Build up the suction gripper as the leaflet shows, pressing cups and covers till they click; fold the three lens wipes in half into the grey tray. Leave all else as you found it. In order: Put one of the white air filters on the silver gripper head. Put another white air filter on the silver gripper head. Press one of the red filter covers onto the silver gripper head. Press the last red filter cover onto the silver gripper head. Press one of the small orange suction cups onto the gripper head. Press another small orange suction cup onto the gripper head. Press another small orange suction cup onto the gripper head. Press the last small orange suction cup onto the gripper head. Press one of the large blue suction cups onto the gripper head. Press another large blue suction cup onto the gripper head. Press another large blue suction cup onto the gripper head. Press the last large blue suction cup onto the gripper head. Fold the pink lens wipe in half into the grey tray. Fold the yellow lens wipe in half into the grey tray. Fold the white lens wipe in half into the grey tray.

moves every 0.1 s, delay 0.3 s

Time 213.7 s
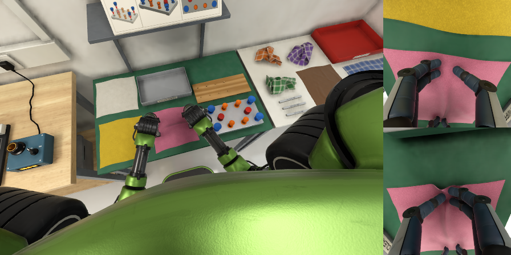C569 R499705335500600500526500404005t500489644i512510645m488511645e558654251 L451704322500600500473500596017t500517644i512482646m488483646e442654220 E485569

R500496499 Lt500529502i500473502m500472502
R500496499 Lt500528500i500472500m500471500
R500496499
R500496499t500496500i500504500m500503500
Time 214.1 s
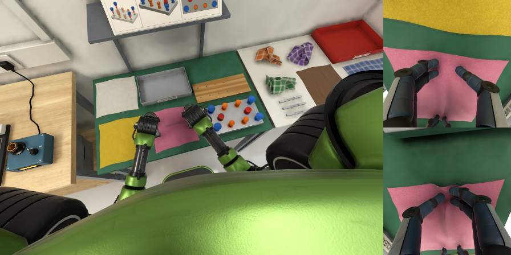C569 R499704334500600500526499404007t500487645i512512646m488512646e558654251 L451703322500600500473500596031t500525645i512476646m488477646e443654220 E485569

Rt500491500i500508500m500508500 Lt500504500i500496500
R500496500 Lm500499500
hold
R501496499
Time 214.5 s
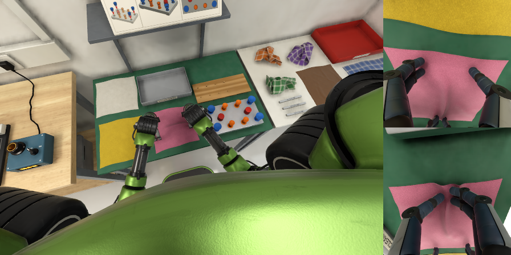C569 R499703334500600500526499404011t500485645i512514646m488514646e558654251 L451702322500600500473500596086t500552645i512449646m488449646e443654220 E485569

R501496499
R501496499
R500497499
R500497499
